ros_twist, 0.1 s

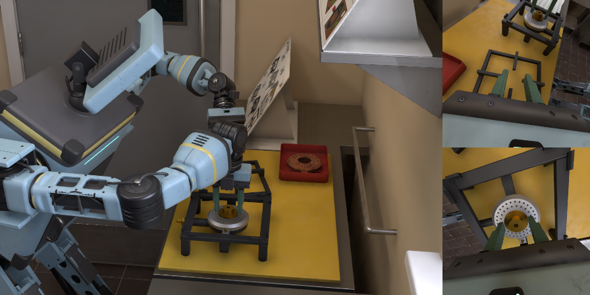R 493 72 101, 0 1 -100, 97 25 0, 50. L 384 362 119, 40 -68 -62, -86 -52 1, 34. Base. Camera 1033 -1342 1057, -33 83 -46, 93 37 1

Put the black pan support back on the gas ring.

right_twist: {linear: {x: -0.003, y: 0.001, z: 0.002}, angular: {x: -0.04, y: -0.02, z: 2.14}}
right_gripper: {position: 0.050}
left_twist: {linear: {x: 0.000, y: 0.000, z: 0.000}, angular: {x: 0.00, y: 0.00, z: 0.00}}
left_gripper: {position: 0.034}
cmd_vel: {linear: {x: 0.000, y: 0.000}, angular: {z: 0.00}}
